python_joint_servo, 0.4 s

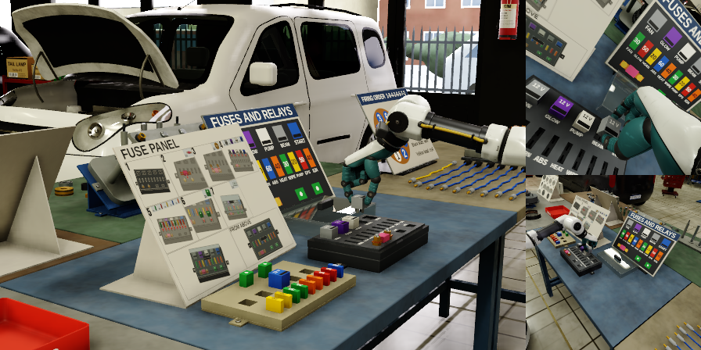R joints 32 49 63 36 -65 9, 503 -654 103, 0 0 -100, 88 -48 0, 12, tips 15 28 124, 15 65 125, 7 45 63, -10 43 56, -22 41 51. Torso joints 398. Base. Camera 590 918 457, 8 -98 -19, -100 -8 1
arm.servo_j([0.552, 0.851, 1.093, 0.623, -1.128, 0.153])
arm.gripper.move(0.012)
arm.move_thumb(0.015, 0.028, 0.124)
arm.move_index(0.015, 0.065, 0.125)
arm.move_middle(0.007, 0.045, 0.063)
arm.move_ring(-0.010, 0.043, 0.056)
arm.move_little(-0.022, 0.041, 0.051)
torso.move(0.398)
base.move(0.000, 0.000, 0.000)

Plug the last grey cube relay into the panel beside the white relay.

arm.servo_j([0.564, 0.838, 1.001, 0.631, -1.058, 0.097])
arm.gripper.move(0.000)
arm.move_thumb(0.017, 0.047, 0.117)
arm.move_index(0.018, 0.045, 0.118)
arm.move_ring(-0.010, 0.042, 0.056)
arm.move_little(-0.021, 0.041, 0.051)
